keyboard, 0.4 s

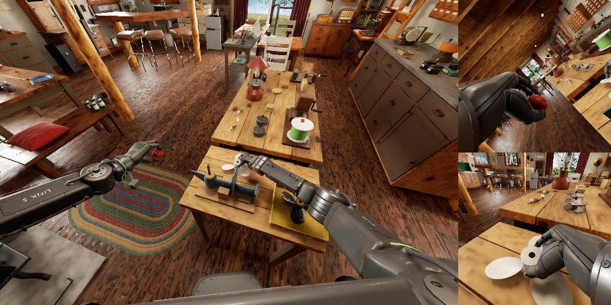R 45 661 522, -60 79 15, 23 0 97, 23, tips 13 14 105, 12 62 105, 5 37 55, -8 33 50, -18 33 45. L -279 443 394, 24 79 56, -31 61 -73, 25, tips 13 -20 104, 19 -57 105, 5 -57 105, -8 -36 47, -18 -35 43. Base. Camera 715, 0 74 67, 100 0 0

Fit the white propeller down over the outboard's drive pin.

R> r29 w1 x15 thumb 0 3 -1 index 0 -2 -1 middle 0 1 -2 ring 0 1 -2 little -1 1 -1 L> x15
